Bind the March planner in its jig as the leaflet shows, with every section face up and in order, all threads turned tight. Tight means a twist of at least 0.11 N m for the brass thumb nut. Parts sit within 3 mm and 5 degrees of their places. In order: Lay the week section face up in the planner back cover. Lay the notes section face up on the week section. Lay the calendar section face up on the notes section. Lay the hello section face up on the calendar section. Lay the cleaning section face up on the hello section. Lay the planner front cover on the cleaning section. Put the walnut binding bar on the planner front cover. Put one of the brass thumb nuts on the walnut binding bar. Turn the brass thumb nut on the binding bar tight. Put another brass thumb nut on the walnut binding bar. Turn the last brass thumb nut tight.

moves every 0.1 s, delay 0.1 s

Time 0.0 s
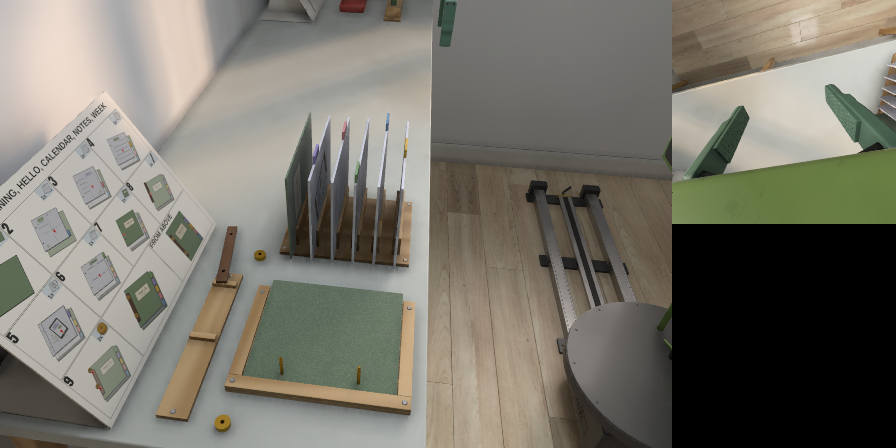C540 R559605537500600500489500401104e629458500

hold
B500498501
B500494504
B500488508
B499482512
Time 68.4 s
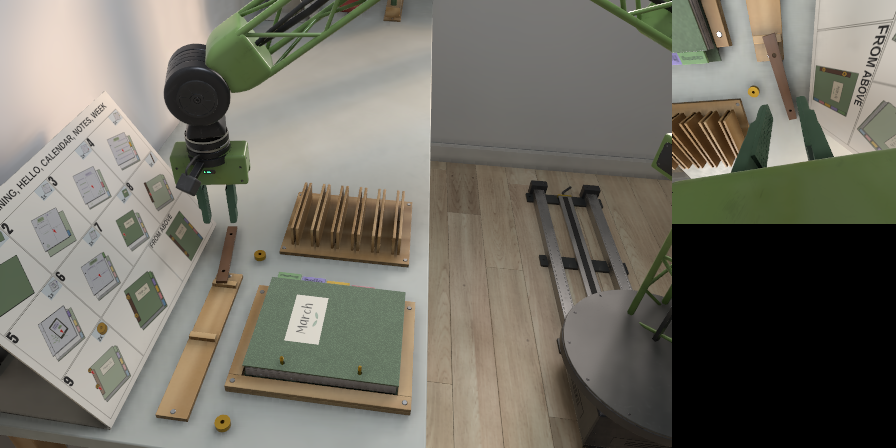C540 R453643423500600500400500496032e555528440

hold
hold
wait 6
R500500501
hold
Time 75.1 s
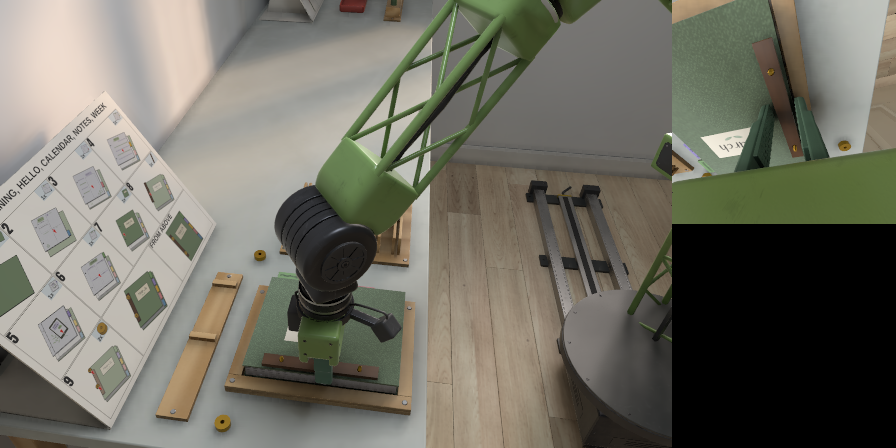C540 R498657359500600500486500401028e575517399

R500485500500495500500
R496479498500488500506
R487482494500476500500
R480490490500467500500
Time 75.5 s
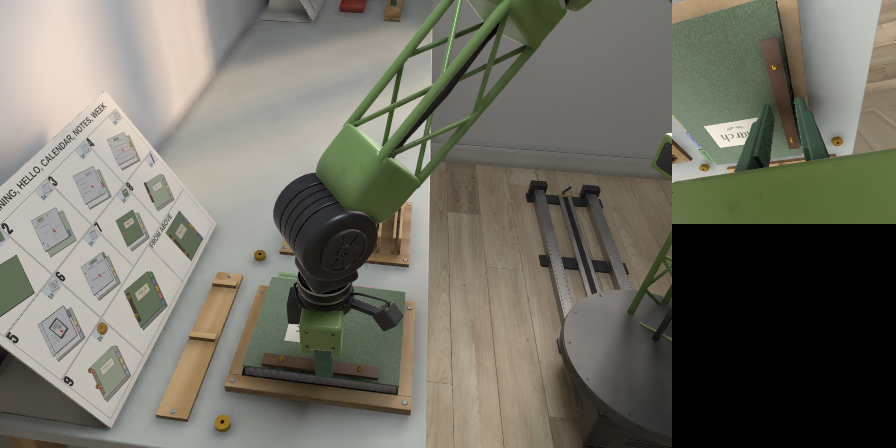C540 R498652359500600500495500400028e577515400

R478495489500462500500
R479498490500461500500
R480501491500461500500
R481502491500461500500
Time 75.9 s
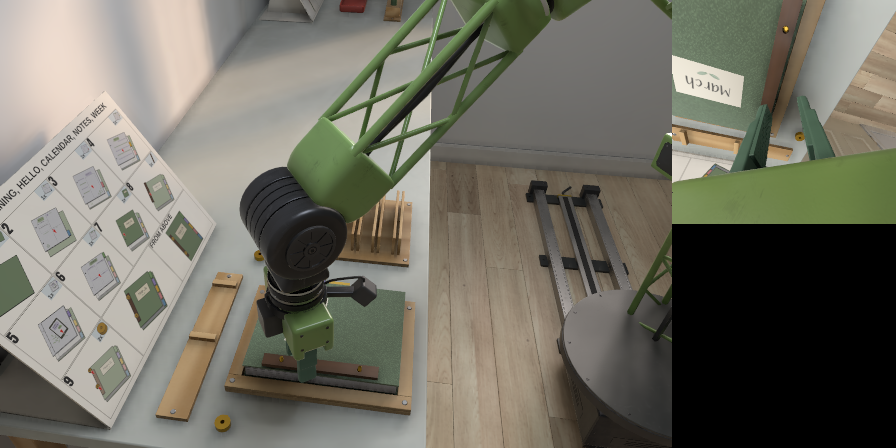C540 R489649355500600500546500411034e574520398

R481501490500461500500
R481503491500461500500
R481504491500461500500
R481504491499461500500
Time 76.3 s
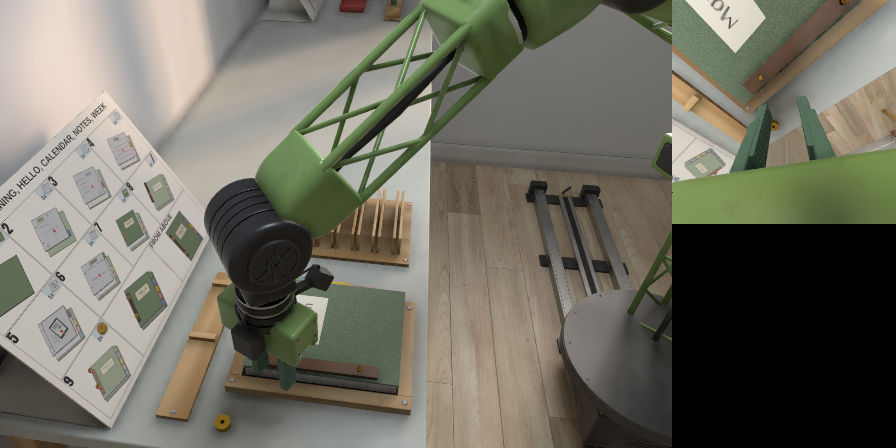C540 R481650351500600500587500451034e570528396

R480505490499461500500
R479506490500462501500
R478506489500464501500
R479506490500470500500
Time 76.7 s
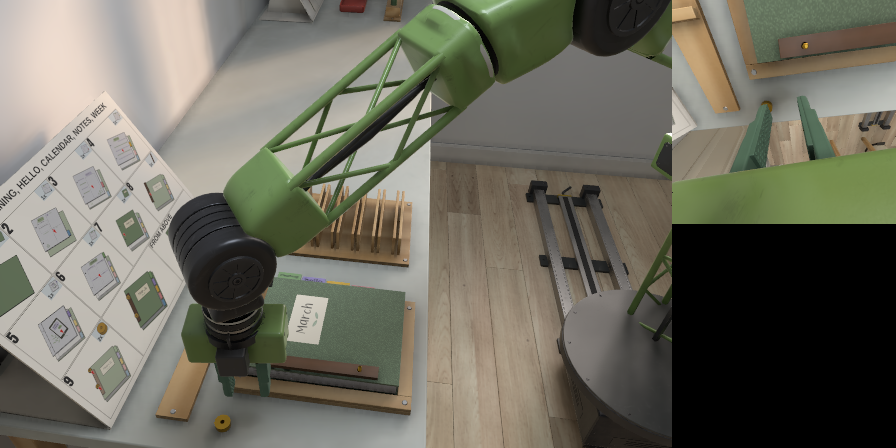C540 R472651347500600500600500506034e565538394

R481506492500479500500
R488504494500488501500
R494501497
hold
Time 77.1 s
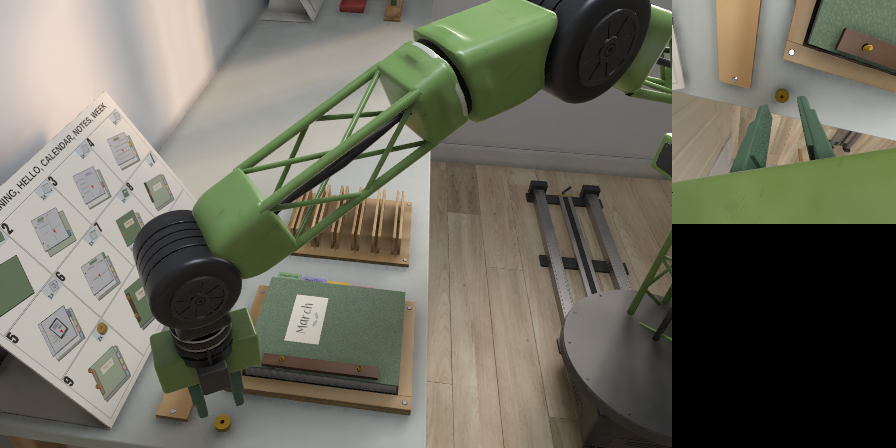C540 R465653343500600500592500539034e561550392

hold
hold
hold
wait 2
R500513500
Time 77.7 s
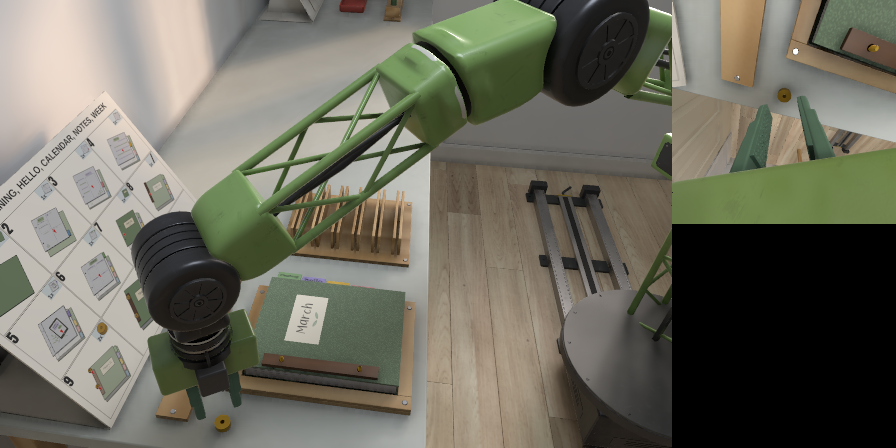C540 R465654343500600500592500539034e561550392

R500524499
R500529499
R501523500500500500492
R500515500
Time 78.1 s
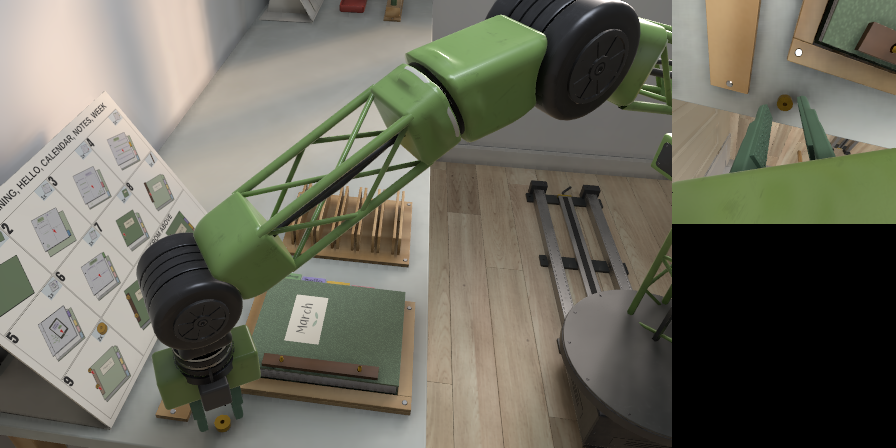C540 R464661343500600500592500539034e560554391

R500508500500500500469
hold
hold
hold
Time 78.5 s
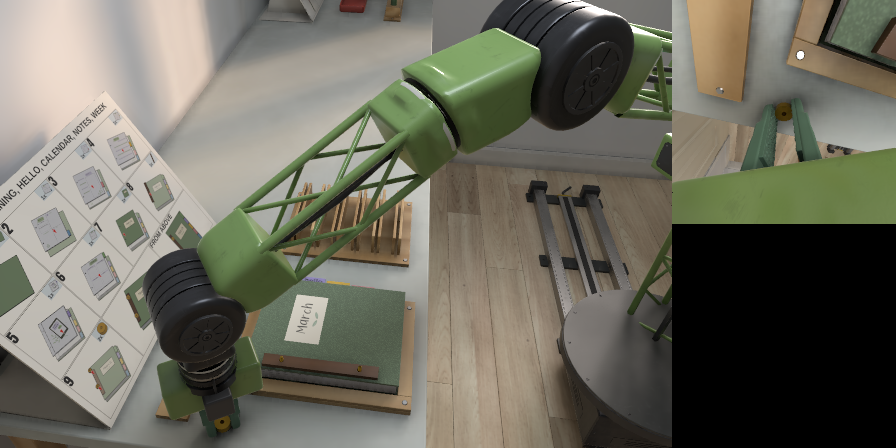C540 R465666343500600500592500539020e559556391

R500490500500498500500
R500480501500493500500
R505475505499483500500
R509479510500473499500
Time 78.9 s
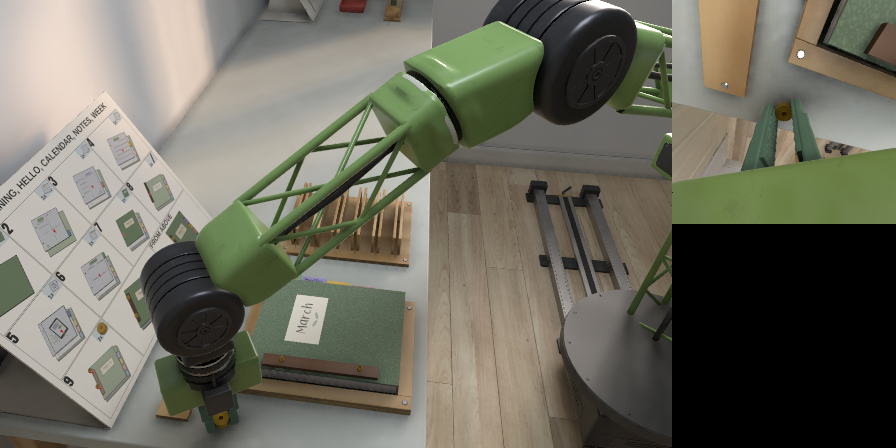C540 R465661343500600500590500543019e560554391

R513483513500467499500
R514486514500464500500
R515488515500463500500
R515489515500463500500
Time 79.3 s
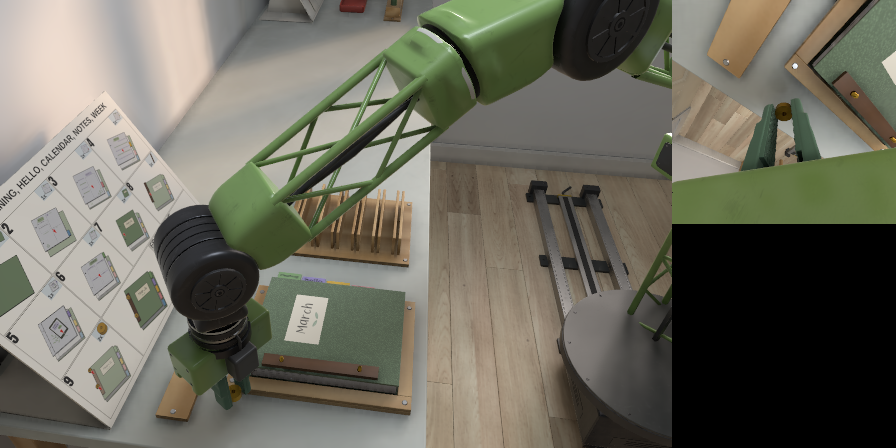C540 R469654348500600500562500579019e563542395

R515491515500463500500
R516491516500464500500
R516492517500466500500
R517493517500469500500
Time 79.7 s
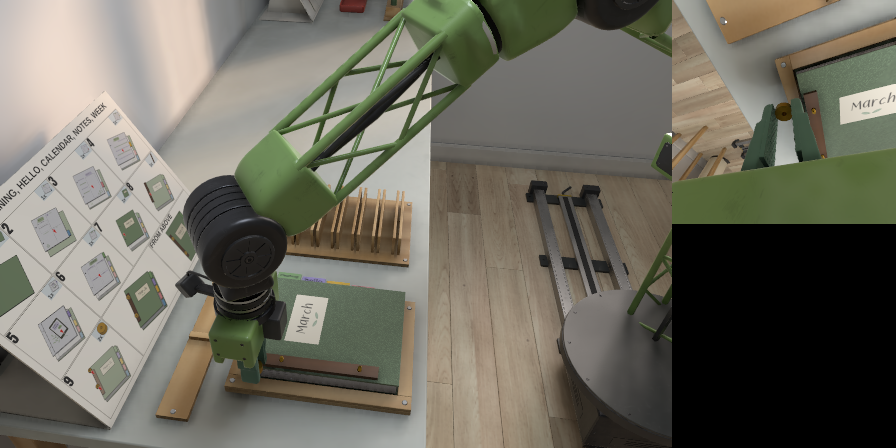C540 R476650355500600500512500599019e567530399

R515495515501476499500
R512496512501485499500
R507499508500493500500
R503499503500498500500
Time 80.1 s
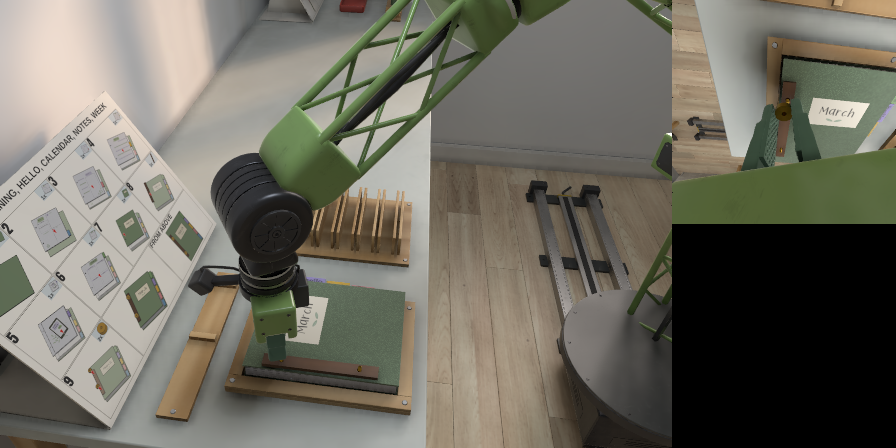C540 R482648361500600500476500597019e570522402

R500499500
hold
hold
hold
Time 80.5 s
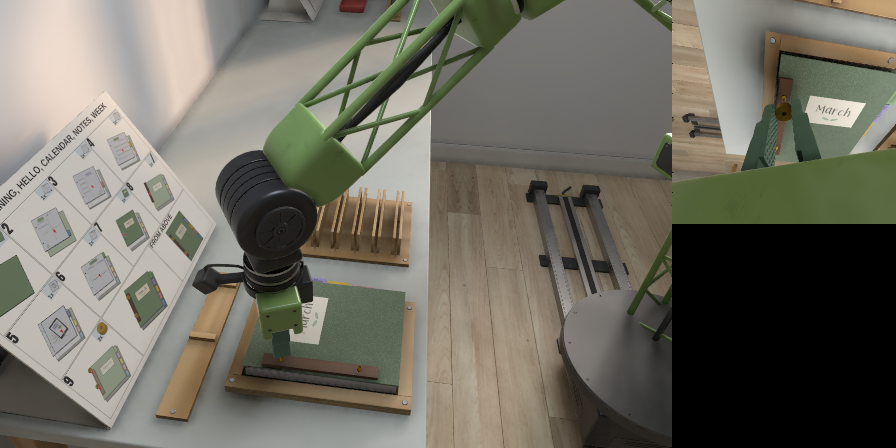C540 R483647362500600500475500597019e571521403

hold
R500507500
R500514500
R500517500
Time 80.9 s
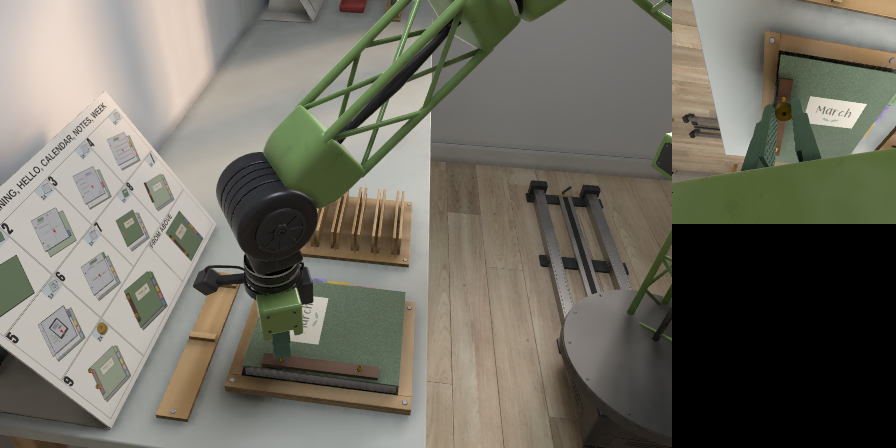C540 R483649362500600500475500597019e570522403

R500513500
R500510500
R500508500
R500504500
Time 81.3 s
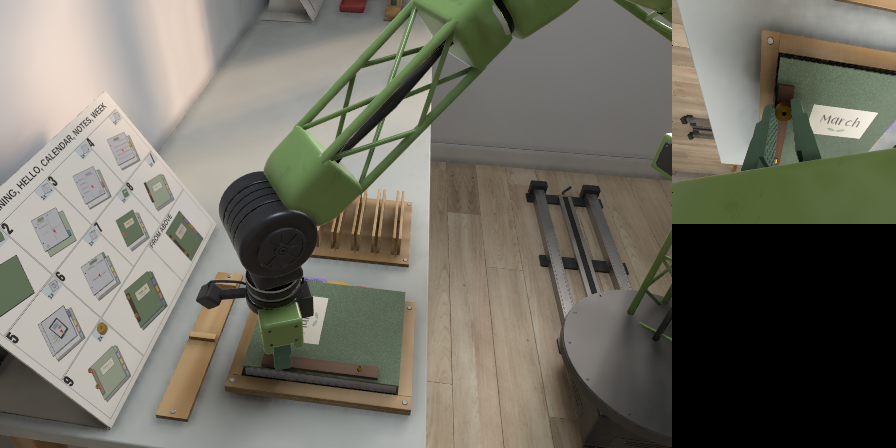C540 R483655362500600500475500597019e569525402

hold
hold
R500501500500517500500
R500501501500534500500
R500501501500542500500
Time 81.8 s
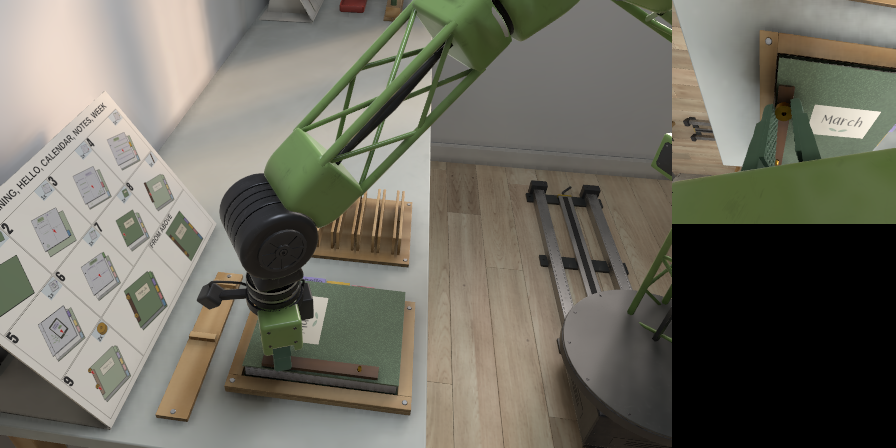C540 R483655362500600500484500599019e569526402

R500501500500543500500
R500501500500543500500
R500501500500542500500
R500501501500542500500
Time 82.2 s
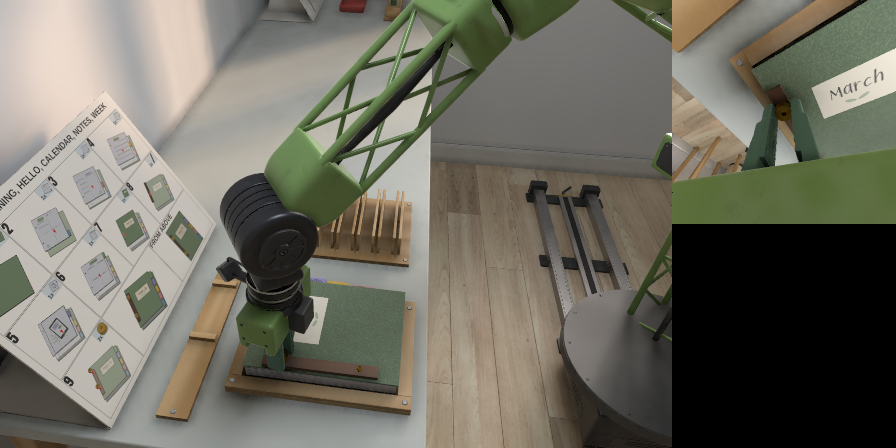C540 R483655362500600500544500590019e569526402

R500501501500543500500
R500501501500543500500
R500501500500542500500
R500501500500542500500
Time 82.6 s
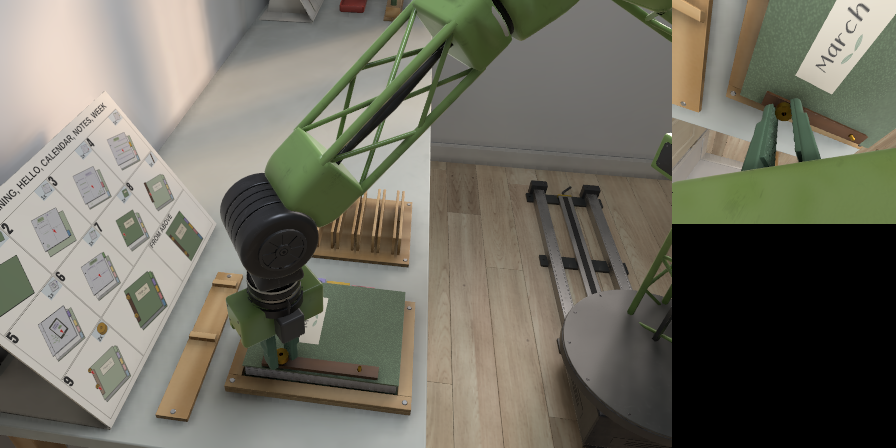C540 R483655362500600500588500547019e569525402

R500501500500543500500
R500501500500543500500
R500501500500543500500
R500501500500543500500
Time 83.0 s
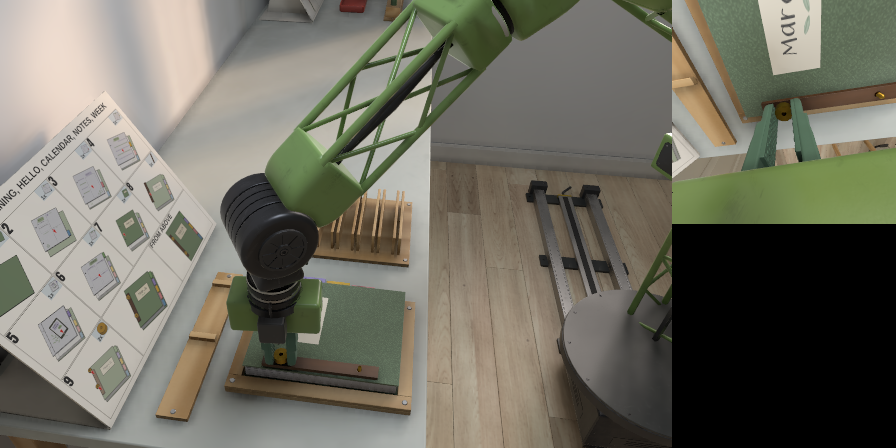C540 R483655362500600500599500487019e569525402

R500501500500542500500
R500501500500542500500
R500501500500543500500
R500501500500543500500
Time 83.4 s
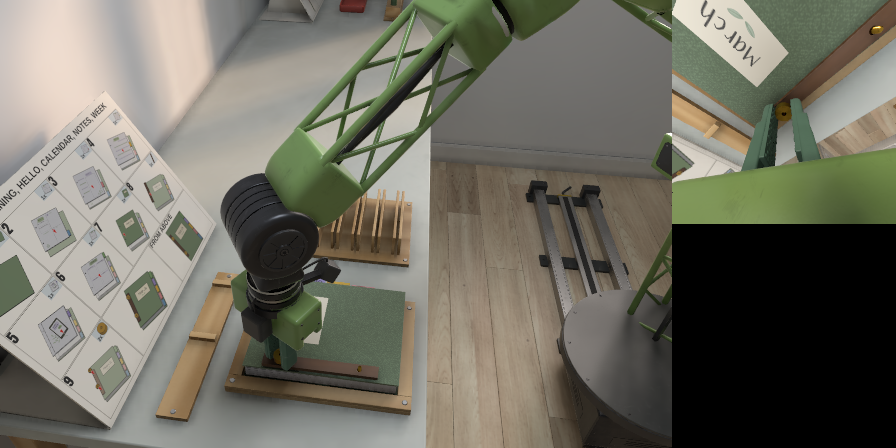C540 R483655362500600500573500432019e569525402

R500501500500542500500
R500501500500542500500
R500501500500543500500
R500501500500543500500
